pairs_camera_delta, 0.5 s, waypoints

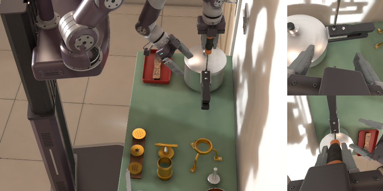R 243 -190 1777, 3 65 76, -100 3 1, 30. L 162 -124 1887, 69 65 32, -39 71 -59, 93. Base. Camera 1534, -2 -65 -76

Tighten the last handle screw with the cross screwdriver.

R: position x=-2 y=+1 z=+0 rotation rx=-1.7 ry=-43.5 rz=-50.3 grip=-9 | L: position x=+0 y=+0 z=+0 | base forward=+0 left=+0 turn_left=+0.0
